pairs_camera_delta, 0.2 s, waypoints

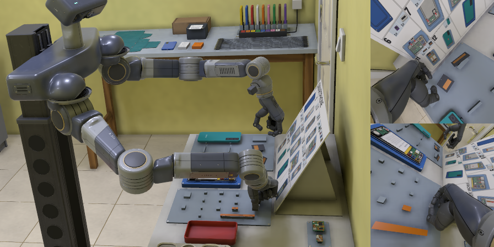R 217 248 1634, 8 90 42, 37 -42 83, 2, tips 17 34 106, 19 58 108, 7 43 69, -9 41 61, -21 40 55. L 282 34 1964, -29 82 50, -86 -45 23, 11, tips 18 -28 107, 18 -65 108, 6 -44 74, -10 -40 66, -21 -39 60. Base. Camera 895, -8 -91 -40

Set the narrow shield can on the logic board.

R: position x=-2 y=-12 z=-4 rotation rx=-0.1 ry=-0.4 rz=-0.4 thumb thumb_x=+1 thumb_y=+2 thumb_z=-1 index index_x=+1 index_y=-3 index_z=-2 middle middle_x=+0 middle_y=+0 middle_z=+0 ring ring_x=+0 ring_y=+0 ring_z=+0 little little_x=+0 little_y=+0 little_z=+0 | L: position x=+0 y=+0 z=+0 grip=+1 thumb thumb_x=+0 thumb_y=+0 thumb_z=+0 index index_x=+0 index_y=+0 index_z=+0 middle middle_x=+0 middle_y=+0 middle_z=+1 ring ring_x=+0 ring_y=+0 ring_z=-1 little little_x=+0 little_y=+0 little_z=-1 | base forward=+1 left=-1 turn_left=+0.0
